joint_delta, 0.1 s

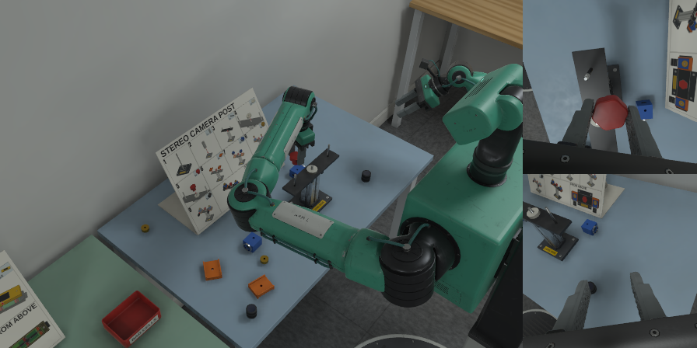R joints -29 60 35 123 -91 62 -27, 472 -445 257, 59 45 -67, 61 -79 0, 48. L joints 79 6 -80 80 -103 97 145, 599 -72 234, -1 0 -100, 96 -29 -1, 38. Torso joints 718. Base. Camera -154 943 1444, 46 -53 -71, -75 -66 0

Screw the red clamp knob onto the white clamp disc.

L489455494482486493593491 B500500500
